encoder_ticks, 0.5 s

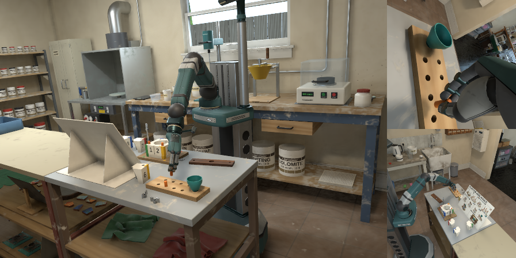R joints -38 50 78 13 -25, 620 435 892, 23 -15 -96, 53 85 0, 4, tips 15 36 124, 23 54 125, 6 56 125. Torso joints 612. Base. Camera 1182 1421 1346, -55 -79 -26, -81 59 -8
1617,2619,2930,2192,1762,4,15,36,124,23,54,125,6,56,125,612,0,0,2048

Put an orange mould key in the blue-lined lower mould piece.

1673,2421,3197,2126,1762,0,14,43,123,23,52,124,6,52,123,612,0,0,2048
